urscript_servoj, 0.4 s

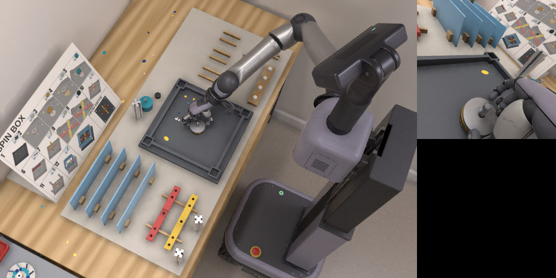R joints 70 51 82 111 -123 -33 50, 446 -8 44, -18 31 -93, 87 49 0, 34, tips 13 9 92, 13 72 94, 5 38 52, -8 36 47. Torso joints 799. Base. Camera 174 701 1608, 13 -40 -91, -90 -43 6
servoj([1.2182, 0.8861, 1.4300, 1.9424, -2.1551, -0.5676, 0.8760])
rq_move(149)
set_thumb([0.013, 0.009, 0.092])
set_index([0.013, 0.072, 0.094])
set_middle([0.005, 0.038, 0.052])
set_ring([-0.008, 0.036, 0.047])
set_torso([0.799])
set_base([0.000, 0.000, 0.0000])

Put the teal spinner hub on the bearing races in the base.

servoj([1.2531, 0.9003, 1.4361, 1.9744, -2.1247, -0.5950, 0.8764])
rq_move(135)
set_thumb([0.013, 0.005, 0.095])
set_index([0.013, 0.073, 0.095])
set_middle([0.005, 0.037, 0.061])
set_ring([-0.008, 0.033, 0.054])
set_base([0.000, 0.000, 0.0001])
